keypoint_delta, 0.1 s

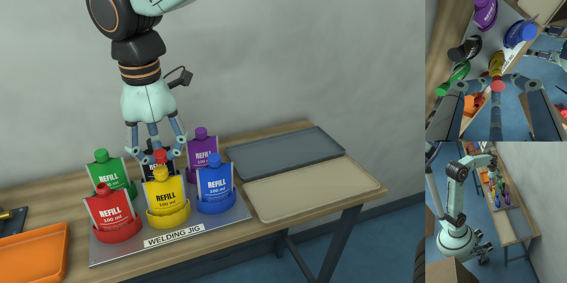R -113 323 396, 1 100 0, 34 0 -94, 20, tips 0 -15 145, 18 10 146, -17 9 145. Camera 523, -3 61 79, 100 4 0

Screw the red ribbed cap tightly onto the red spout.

R447503482498499482500499516t500518490i473487483m526488484
